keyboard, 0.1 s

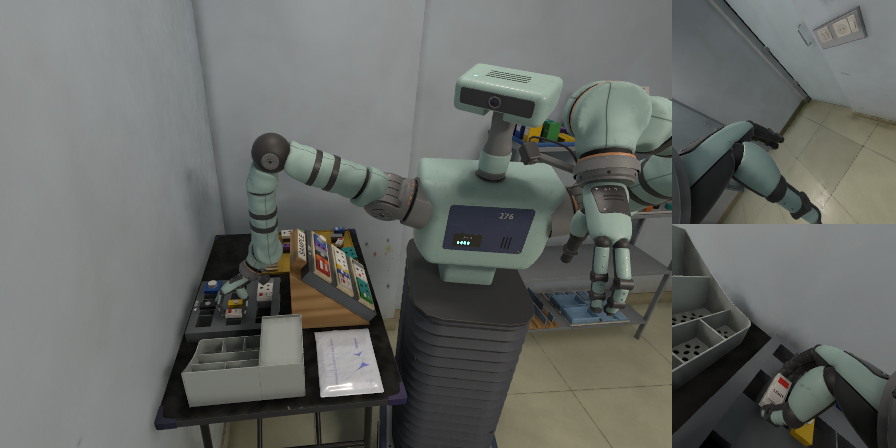R -279 731 847, 1 98 -18, -99 -1 -11, 39, tips 13 14 104, 18 65 105, 3 65 105. L 302 280 389, 0 100 0, 12 0 99, 81, tips 13 10 103, 18 -89 104, 3 -90 105. Base. Camera 783, 0 47 88, 100 -1 0

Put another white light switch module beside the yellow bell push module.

R> d1 f3 x15 L> d1
